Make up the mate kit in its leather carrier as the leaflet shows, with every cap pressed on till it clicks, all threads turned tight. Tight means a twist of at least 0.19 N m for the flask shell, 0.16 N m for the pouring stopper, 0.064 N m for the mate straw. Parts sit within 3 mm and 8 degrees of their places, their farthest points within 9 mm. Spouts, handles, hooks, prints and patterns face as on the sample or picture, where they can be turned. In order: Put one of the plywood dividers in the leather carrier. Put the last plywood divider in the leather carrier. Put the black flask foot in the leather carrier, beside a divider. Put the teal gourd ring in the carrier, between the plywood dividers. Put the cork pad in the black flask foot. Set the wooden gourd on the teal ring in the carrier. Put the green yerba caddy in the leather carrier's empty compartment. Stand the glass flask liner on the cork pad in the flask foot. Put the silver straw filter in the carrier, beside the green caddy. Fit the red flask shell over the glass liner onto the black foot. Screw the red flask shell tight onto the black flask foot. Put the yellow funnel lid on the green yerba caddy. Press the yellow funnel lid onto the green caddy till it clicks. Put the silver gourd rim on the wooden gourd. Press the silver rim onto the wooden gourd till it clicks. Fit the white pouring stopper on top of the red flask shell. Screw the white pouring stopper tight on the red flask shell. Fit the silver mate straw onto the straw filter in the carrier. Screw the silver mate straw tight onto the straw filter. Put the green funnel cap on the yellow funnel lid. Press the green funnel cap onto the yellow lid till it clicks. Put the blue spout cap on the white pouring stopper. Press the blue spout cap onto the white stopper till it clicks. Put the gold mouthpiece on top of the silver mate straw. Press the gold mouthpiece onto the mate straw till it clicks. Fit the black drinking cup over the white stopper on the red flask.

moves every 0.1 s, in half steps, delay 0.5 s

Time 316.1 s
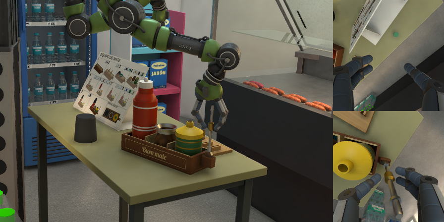C517 R543632642513599497596487476028t500476645i512522646m488522646e471549652 L493589791500600500533500594064t500541646i512460647m488460647e411574773

R498498499498364499500
R498498499498366499500
R500498500500366500500
R502496501498366499500
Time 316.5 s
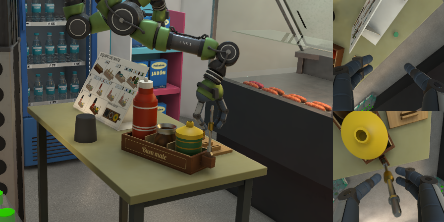C517 R543632641511599507584487553028t500476645i512522646m488522646e468552656 L493589791500600500533500594064t500541646i512460647m488460647e411574773

R502496501498364499500
R499498502499364497500
R499498502499364497500
R499498502499378497500
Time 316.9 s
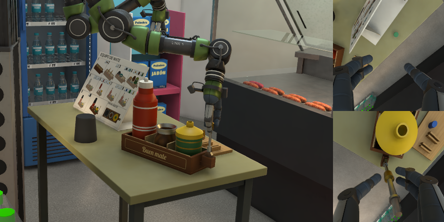C517 R543632641503599513520487597028t500476645i512522646m488522646e460558658 L493589791500600500533500594064t500541646i512460647m488460647e411574773

R502498501499402497500
R500498500498434499500
hold
R497498501500486500500
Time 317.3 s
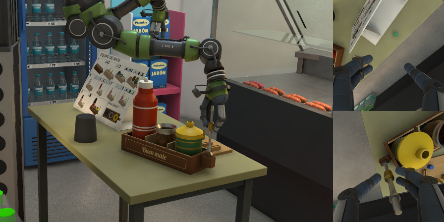C517 R544632641493599511444487582028t500476645i512522646m488522646e452563658 L493589791500600500533500594064t500541646i512460647m488460647e411574773

hold
hold
hold
hold
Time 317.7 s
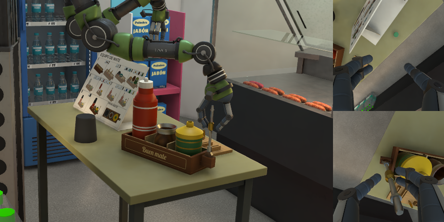C517 R544632641489599504407488535028t500476645i512522646m488522646e448565657 L493589791500600500533500594064t500541646i512460647m488460647e411574773

hold
Rt500504500i500495500m500495500
R497500501
Rt500504500m500495500
Rt500504500i500495500m500495500
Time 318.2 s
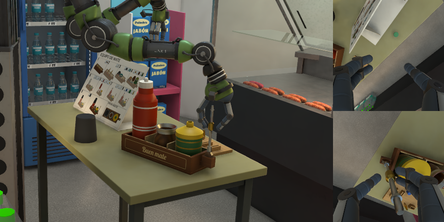C517 R544632641488599504405488529028t500476645i512522646m488522646e448566657 L493589791500600500533500594064t500541646i512460647m488460647e411574773

Rt500504500m500495500
Rt500504500i500495500m500495500
Rt500504500i500495500m500495500
Rt500504500
Rt500503499i500498499m500498499
Rt500508496i500494497m500494497
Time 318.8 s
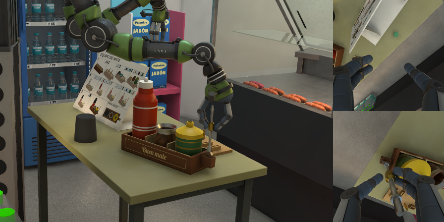C517 R544632641488599504405488529018t500481645i512517646m488516647e448566657 L493589791500600500533500594064t500541646i512460647m488460647e411574773

Rt500513494i500490495m500490495
R497498501500504500500t500513494m500489495
R498498499500524500500i500490496
R496498498500548500500m500489496
R496498498500582500500
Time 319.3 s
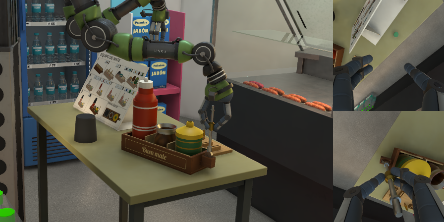C517 R544632641488599504405488529010t500485646i512513647m488512647e448566657 L493589791500600500533500594064t500541646i512460647m488460647e411574773

R495498497500606500500
R496498498500622500500
R495498497498628499500
R496498500498630499500
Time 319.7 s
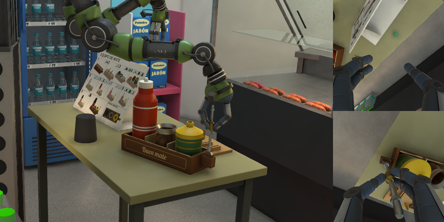C517 R544632641488599504406488532008t500487644i512512646m488511646e448566657 L493589791500600500533500594064t500541646i512460647m488460647e411574773

R494498499497630501500
R494498499499630502500
R496498500499628502500
R495498502500628500500
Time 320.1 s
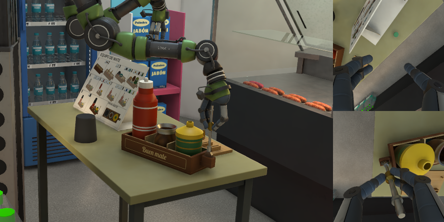C517 R543632641492599510437487576008t500487644i512512646m488511646e451564658 L493589791500600500533500594064t500541646i512460647m488460647e411574773

R495498502500628500500
R495498502500630500500
R495498502499630502500
R494498504499630502500
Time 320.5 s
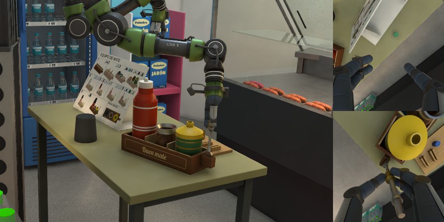C517 R543632641501599513508487599007t500487644i512512646m488511646e458560659 L493589791500600500533500594064t500541646i512460647m488460647e411574773

R496498504502628501500
R496498504502628501500
R496498503502628501500
R498498504500630500500
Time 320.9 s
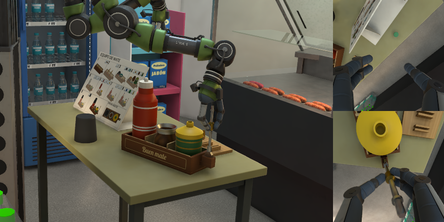C517 R543632641510599509574487567007t500487644i512512646m488511646e466553657 L493589791500600500533500594064t500541646i512460647m488460647e411574773

R498498504500630500500
R498498504500630500500
R500498504502628501500
R501498503502628501500
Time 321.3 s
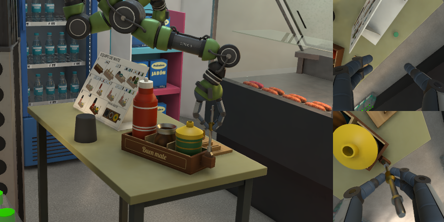C517 R543632642513599500599487497007t500487644i512512646m488511646e471549653 L493589791500600500533500594064t500541646i512460647m488460647e411574773

R501498503503630499500
R500498500501630498500
R499500502501626498500
R499498502500606500500
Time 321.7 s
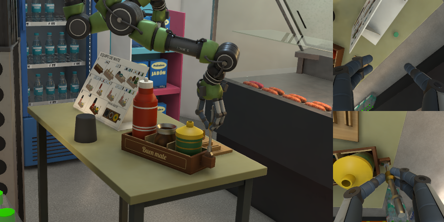C517 R543632642509599491570487430007t500487644i512512646m488511646e468551651 L493589791500600500533500594064t500541646i512460647m488460647e411574773

R499498502500580500500
R499498502501546498500
R499498502501522498500
hold
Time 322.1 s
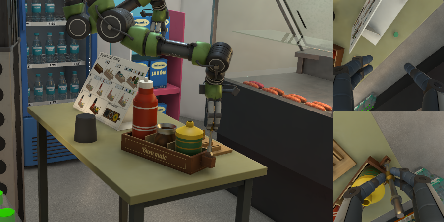C517 R543632642500599488502488401007t500487644i512512646m488511646e461557650 L493589791500600500533500594064t500541646i512460647m488460647e411574773

hold
hold
R498498499500520500500
R498498499500544500500
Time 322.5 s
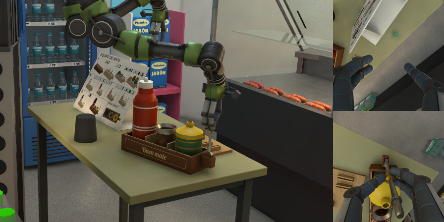C517 R544632642494599489452488413007t500487644i512512646m488511646e455561652 L493589791500600500533500594064t500541646i512460647m488460647e411574773

R501498498500576500500
R501498498498598499500
R499498497498612499500
R498498499498614499500
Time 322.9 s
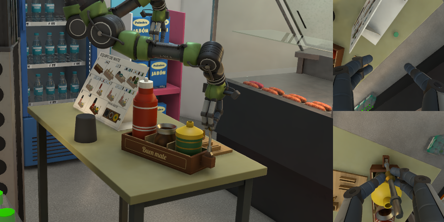C517 R544632642494599490449488415007t500487644i512512646m488511646e454562652 L493589791500600500533500594064t500541646i512460647m488460647e411574773

R500498500501596498500t500511496m500488495
R500498500501574498500
R500498500501544498500
hold
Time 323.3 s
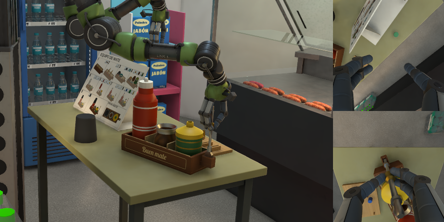C517 R544633642489599493417487446007t500487644i512512646m488511646e452563653 L493589791500600500533500594064t500541646i512460647m488460647e411574773

hold
hold
hold
Rt500506498i500495499m500494498
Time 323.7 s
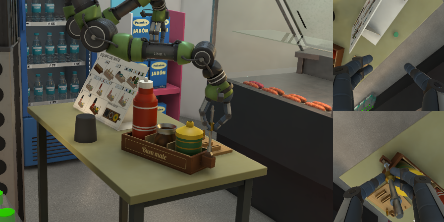C517 R544632642488599500401488496008t500486644i512511646m488511646e448565656 L493589791500600500533500594064t500541646i512460647m488460647e411574773

Rt500501500i500499500m500499500
Rt500499500i500501500m500501500
Rt500497500i500503500m500503500
Rt500496500i500504500m500504500
Rt500492500i500509500m500509500
Rt500494500m500509500
Rm500506500
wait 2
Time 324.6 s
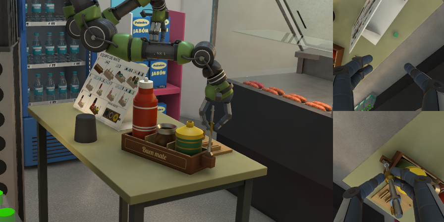C517 R544632642488599501401488502012t500484645i512513646m488513647e448566656 L493589791500600500533500594064t500541646i512460647m488460647e411574773

R497498501500486500500
R497498501500464500500
R496498503500432500500
R496498503500400500500
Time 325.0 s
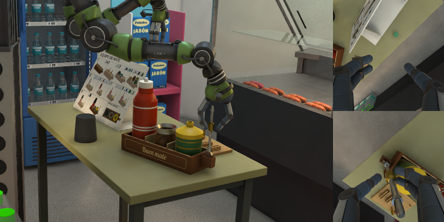C517 R544633642488599501401488502027t500477645i512521646m488522647e448566656 L493589791500600500533500594064t500541646i512460647m488460647e411574773

R496498504500378500500
R496498503501368498500
R496498504501364498500
R496496503501364498500
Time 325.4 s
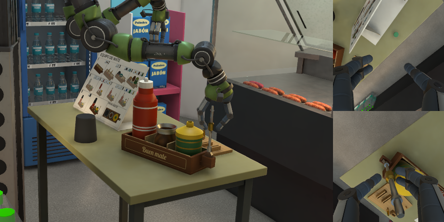C517 R544633642488599499401488490028t500477645i512522646m488522647e448565656 L493589791500600500533500594064t500541646i512460647m488460647e411574773

R496496503501364498500
R496496503500364500500
R495496502502364501500
R493496501502364501500
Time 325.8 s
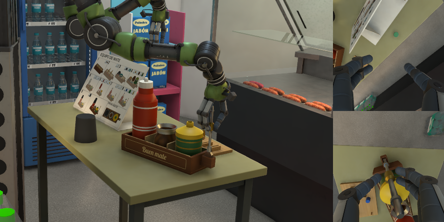C517 R543633642491599491431487429028t500477645i512522646m488522647e452563653 L493589791500600500533500594064t500541646i512460647m488460647e411574773

R494496499502366501500
R494496499500366500500
R496496500500366500500
R494498499500364500500
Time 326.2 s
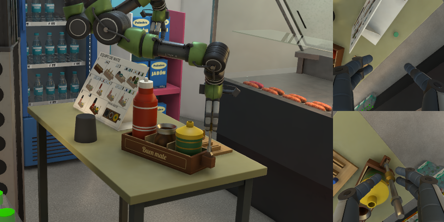C517 R543633642501599487503487401028t500477645i512522646m488522647e459558651 L493589791500600500533500594064t500541646i512460647m488460647e411574773

R495496497499364502500
R496496498499364502500
R498496499499364502500
R496498498500364500500
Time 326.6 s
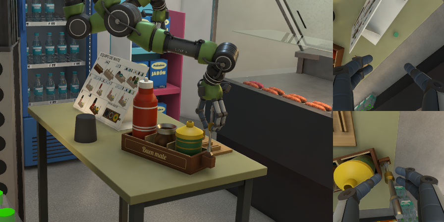C517 R543633642510599492573487433028t500477645i512522646m488522647e468551650 L493589791500600500533500594064t500541646i512460647m488460647e411574773

R496498498500364500500
R497496496498366499500
R499496497498366499500
R500498500498364499500
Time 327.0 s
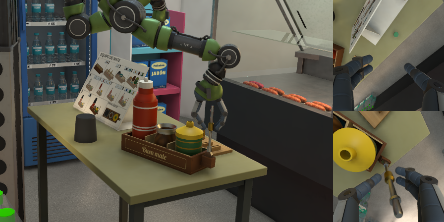C517 R543632641513599501599487506028t500477645i512522646m488522647e471549653 L493589791500600500533500594064t500541646i512460647m488460647e411574773

R500498500498364499500
R500498500498364499500
R500498500498364499500
R500498500498364499500
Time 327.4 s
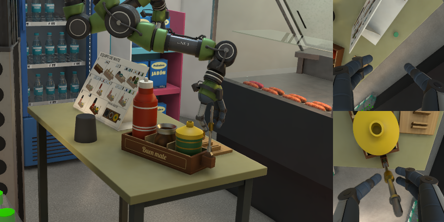C517 R543632641508599510565487575028t500477645i512522646m488522647e467553657 L493589791500600500533500594064t500541646i512460647m488460647e411574773

R502498501498366499500
R501498503498366499500
R501498503499378497500
R499498502499402497500
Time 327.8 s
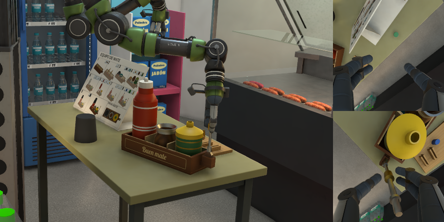C517 R543632641500599513501487599028t500477645i512522646m488522647e458560659 L493589791500600500533500594064t500541646i512460647m488460647e411574773

R500496500499434497500
R498496499501464498500
hold
hold
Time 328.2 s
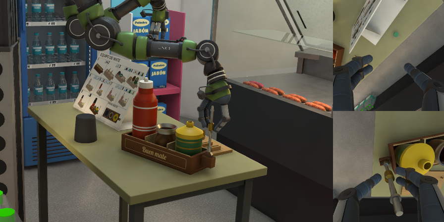C517 R544632642490599508423487562028t500477645i512522646m488522647e451564658 L493589791500600500533500594064t500541646i512460647m488460647e411574773

R497500501500500500500
hold
hold
Rt500503500i500496500m500496500
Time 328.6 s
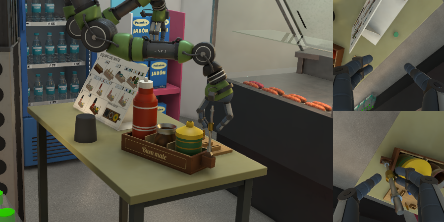C517 R544632641489599504405488530028t500477645i512522646m488522647e448566657 L493589791500600500533500594064t500541646i512460647m488460647e411574773

R497500501m500495500
Rt500504500i500496500m500495500
Rt500504500i500496500m500495500
R497498501i500496500m500495500
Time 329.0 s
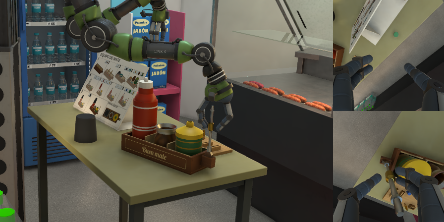C517 R544632641489599504405488529028t500477645i512522646m488522647e448566657 L493589791500600500533500594064t500541646i512460647m488460647e411574773

Rt500504500i500496500m500495500
Rt500504501i500496500m500495500
Ri500496500m500496500
Rt500499500i500499500m500499500
Rt500505497i500496498m500496498
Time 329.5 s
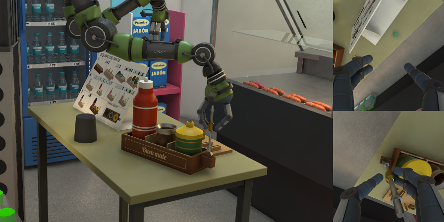C517 R544632641489599504405488529019t500481645i512518646m488517647e448566657 L493589791500600500533500594064t500541646i512460647m488460647e411574773

Rt500511495i500492497m500492496
R497498501500504500500t500515493i500490495m500489495
R498498499500524500500t500513494i500490496m500491496
R496498498500552500500t500512495i500489496m500491496
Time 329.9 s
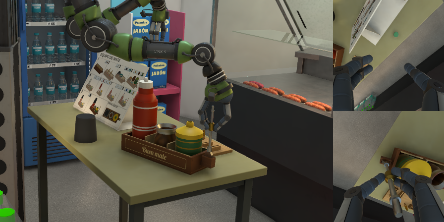C517 R544632641489599504405488529011t500485646i512514647m488512647e448566657 L493589791500600500533500594064t500541646i512460647m488460647e411574773

R496498498500586500500
R495498497500612500500
R495498497500628500500
R495498497500636500500
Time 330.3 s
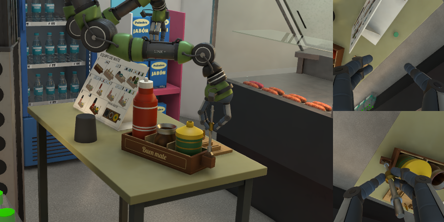C517 R544632641489599504405488530007t500487644i512513646m488510646e448566657 L493589791500600500533500594064t500541646i512460647m488460647e411574773

R496498500497636501500
R496498500497636501500
R496498500499636502500
R494498499500632500500
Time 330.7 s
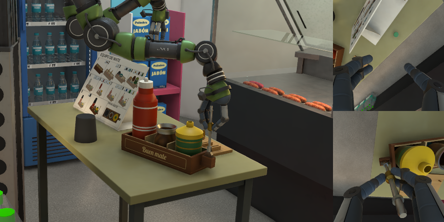C517 R543633641491599510432487572007t500487644i512513646m488510646e450565658 L493589791500600500533500594064t500541646i512460647m488460647e411574773

R494498499499612502500
R494498499499584502500
R496498500499550502500
R497498501500524500500
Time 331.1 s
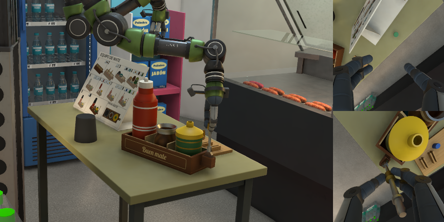C517 R543633641501599513504487599007t500487644i512513646m488510646e457560659 L493589791500600500533500594064t500541646i512460647m488460647e411574773

hold
hold
hold
R497498501500524500500
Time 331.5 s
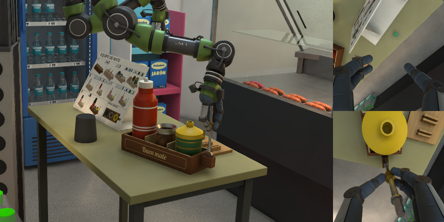C517 R543633641507599510562488578007t500487644i512513646m488510646e465555658 L493589791500600500533500594064t500541646i512460647m488460647e411574773

R496498503500552500500
R496498503500588500500
R496498504500612500500
R496498504500628500500
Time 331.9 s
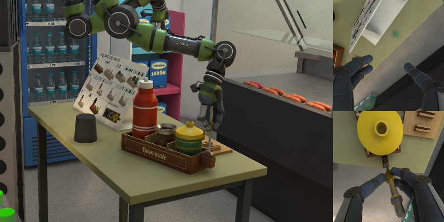C517 R543633641508599509567488574007t500487644i512513646m488510646e466554657 L493589791500600500533500594064t500541646i512460647m488460647e411574773

R496498504500634500500
R496498504502636501500i500488495m500492497
R496498504502636501500
R496498504502636501500
